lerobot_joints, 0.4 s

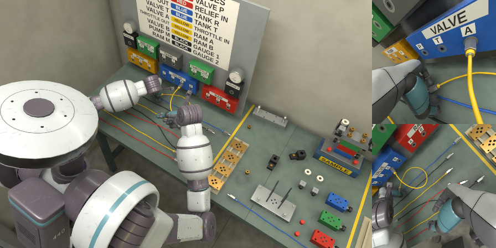R joints 44 15 -28 119 49 -101 120, 576 77 970, -14 90 -41, 39 -33 -86, 16, tips 22 33 153, 23 83 155, 9 54 93. L joints 57 34 -44 91 11 -86 76, 794 284 801, 3 1 -100, -76 -65 -3, 15, tips 24 -33 132, 26 -84 135, 9 -54 93. Torso joints 499. Base. Camera -71 -464 2067, 50 32 -80, 56 -83 2
{"right_j1.pos": 44.5, "right_j2.pos": 15.4, "right_j3.pos": -28.3, "right_j4.pos": 119.2, "right_j5.pos": 49.3, "right_j6.pos": -101.5, "right_j7.pos": 119.9, "right_grip.pos": 13, "right_thumb_x.pos": 21.6, "right_thumb_y.pos": 32.6, "right_thumb_z.pos": 153.4, "right_index_x.pos": 23.0, "right_index_y.pos": 82.9, "right_index_z.pos": 154.6, "right_middle_x.pos": 8.6, "right_middle_y.pos": 54.3, "right_middle_z.pos": 93.1, "left_j1.pos": 56.7, "left_j2.pos": 34.4, "left_j3.pos": -44.4, "left_j4.pos": 90.9, "left_j5.pos": 10.6, "left_j6.pos": -86.4, "left_j7.pos": 75.5, "left_grip.pos": 13, "left_thumb_x.pos": 23.7, "left_thumb_y.pos": -33.2, "left_thumb_z.pos": 131.8, "left_index_x.pos": 25.6, "left_index_y.pos": -83.5, "left_index_z.pos": 135.2, "left_middle_x.pos": 8.9, "left_middle_y.pos": -53.9, "left_middle_z.pos": 93.0, "t1.pos": 498.5, "forward.pos": 0.0, "left.pos": 0.0, "turn_left.pos": 0.0}

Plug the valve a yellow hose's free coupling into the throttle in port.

{"right_j1.pos": 44.5, "right_j2.pos": 15.4, "right_j3.pos": -28.3, "right_j4.pos": 119.2, "right_j5.pos": 49.3, "right_j6.pos": -101.5, "right_j7.pos": 119.9, "right_grip.pos": 13, "right_thumb_x.pos": 21.6, "right_thumb_y.pos": 32.8, "right_thumb_z.pos": 153.4, "right_index_x.pos": 22.9, "right_index_y.pos": 83.3, "right_index_z.pos": 154.7, "right_middle_x.pos": 8.5, "right_middle_y.pos": 54.0, "right_middle_z.pos": 93.3, "left_j1.pos": 56.8, "left_j2.pos": 34.4, "left_j3.pos": -44.4, "left_j4.pos": 91.0, "left_j5.pos": 10.6, "left_j6.pos": -86.6, "left_j7.pos": 75.4, "left_grip.pos": 13, "left_thumb_x.pos": 24.3, "left_thumb_y.pos": -32.9, "left_thumb_z.pos": 133.1, "left_index_x.pos": 25.6, "left_index_y.pos": -83.7, "left_index_z.pos": 135.2, "left_middle_x.pos": 8.9, "left_middle_y.pos": -53.9, "left_middle_z.pos": 93.1, "t1.pos": 498.3, "forward.pos": 0.0, "left.pos": -0.1, "turn_left.pos": 0.0}
